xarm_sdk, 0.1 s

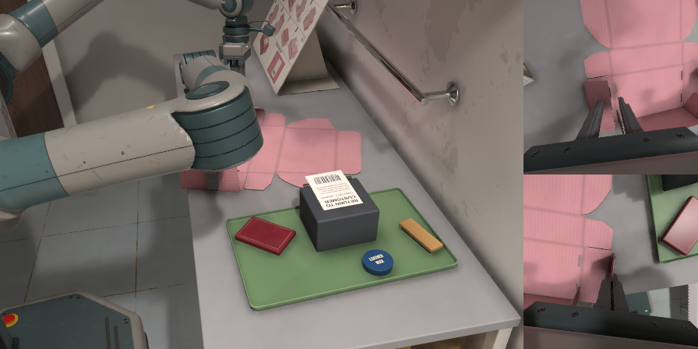R 507 -43 764, -1 0 -100, -43 -90 1, 2. L 644 243 789, -8 -17 -98, -42 -89 19, 36. Base. Camera 364 -959 1412, 22 79 -57, 96 -29 -4
right.set_servo_cartesian([507.3, -43.4, 764.2, 179.7, 0.2, -25.4])
right.set_gripper_position(15)
left.set_servo_cartesian([643.8, 243.0, 789.5, 169.0, -0.1, -25.3])
left.set_gripper_position(241)
base.move(0.0, 0.0, 0.0)

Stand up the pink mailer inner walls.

right.set_servo_cartesian([507.6, -42.7, 764.4, 179.9, 0.2, -25.4])
right.set_gripper_position(0)
left.set_servo_cartesian([637.9, 230.8, 765.1, 171.2, 0.1, -25.3])
left.set_gripper_position(207)
base.move(0.0, 0.1, 0.0)
